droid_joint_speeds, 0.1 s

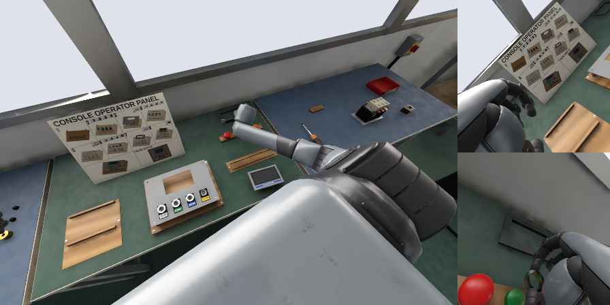R joints 9 43 -28 87 8 -56 66, 581 -397 50, 2 -2 -100, 86 -51 2, 13, tips 17 26 107, 26 66 109, 6 45 66, -13 42 58. L joints 49 129 -72 138 108 -22 -9, 420 393 291, 0 0 -100, -91 42 0, 19, tips 18 -21 108, 26 -70 109, 6 -44 75, -13 -40 67. Torso joints 825. Base. Head -33 57. Camera 109 -37 716, 45 -29 -84, -54 -84 0

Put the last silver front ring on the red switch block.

[-0.26, -0.24, -0.14, 0.64, -0.47, -0.54, 0.29, 0.90, 0.000, 0.000, 0.000, 0.000, 0.000, 0.000, 0.000, 0.000, 0.000, 0.000, 0.000, 0.000, 0.00, 0.01, 0.00, 0.00, 0.01, 0.00, -0.01, 0.80, 0.000, 0.000, 0.000, 0.000, 0.000, 0.000, 0.000, 0.000, 0.000, 0.000, 0.000, 0.000, 0.000, 0.000, 0.000, 0.00, 0.00, 0.00]
